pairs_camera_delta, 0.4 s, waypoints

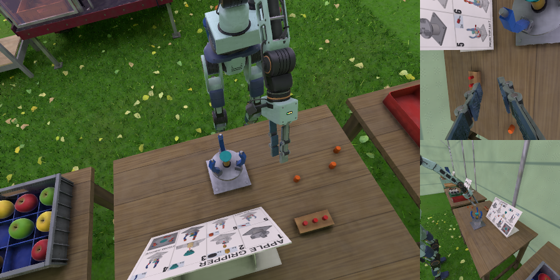R 220 41 724, 15 87 47, -36 -39 85, 34. Base. Camera 1725, -12 -49 -86

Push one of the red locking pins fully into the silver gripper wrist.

position x=+33 y=+24 z=-17 rotation rx=+4.8 ry=+25.2 rz=+4.8 grip=+4
